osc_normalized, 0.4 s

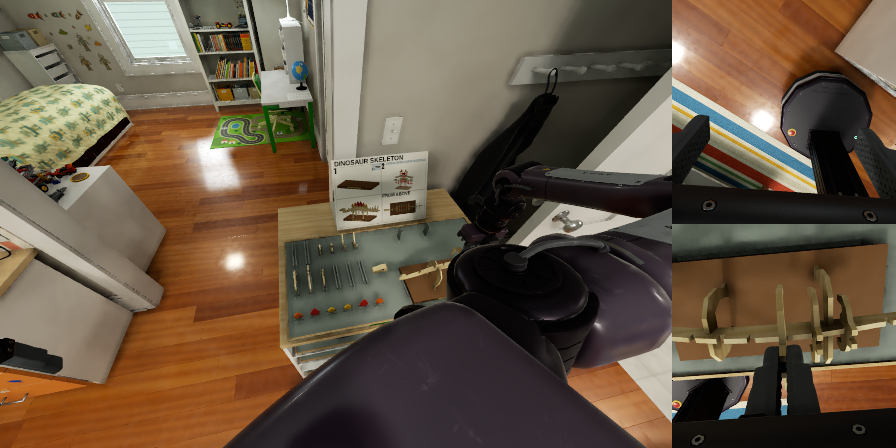R 158 -632 999, 0 0 -100, -49 -87 0, 4. L 420 275 1220, 0 0 -100, 0 -100 0, 110. Base. Head -40 48. Camera 113 -53 1587, 51 -43 -75, -64 -77 0

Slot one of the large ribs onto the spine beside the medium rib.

[0.004, 0.000, -0.034, 0.002, 0.001, -0.014, 1.00, 0.000, 0.000, 0.000, 0.000, 0.000, 0.000, -1.00, 0.000, 0.000, 0.000, 0.000, 0.000]
